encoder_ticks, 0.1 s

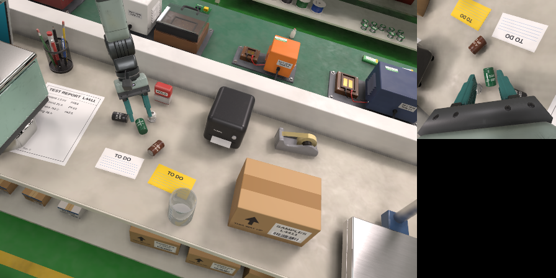R joints -36 52 8 120 -89 34 -1, 379 171 68, 39 -28 -88, -77 -63 -14, 46. Camera 668 -445 860, -6 61 -79, 95 29 15
1643,2637,2135,3413,1034,2433,2037,46

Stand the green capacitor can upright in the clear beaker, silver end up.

1644,2665,2124,3403,995,2425,2067,46
